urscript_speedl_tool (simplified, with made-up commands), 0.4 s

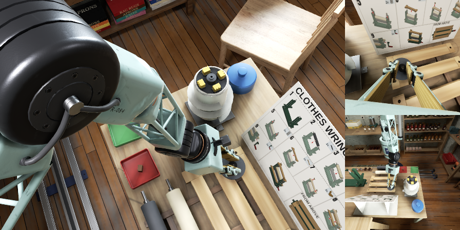R 116 976 254, 50 87 2, 5 0 -100, 28. Camera 1034, -8 91 41, 100 8 0

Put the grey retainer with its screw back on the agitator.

speedl(in_tool([0.076, -0.001, -0.131, 0.00, 0.00, 0.00]), a=5)
rq_move(255)
